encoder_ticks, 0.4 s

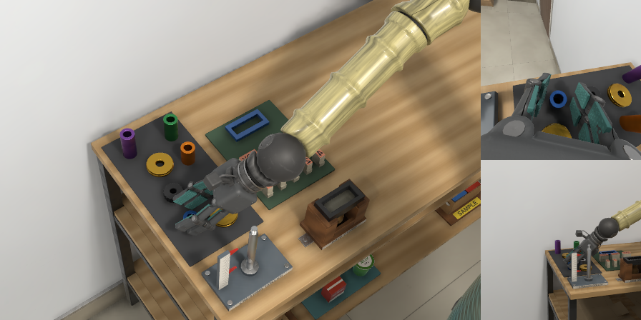R joints 107 18 65 116 51 34 64, 678 233 41, 35 62 -70, 86 -50 -1, 48. Torso joints 533. Camera 101 615 1197, 44 -38 -82, -61 -79 4
3261,2252,2791,3368,2625,2440,2780,48,533

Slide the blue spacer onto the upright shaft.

3252,2253,2791,3368,2613,2442,2784,48,533
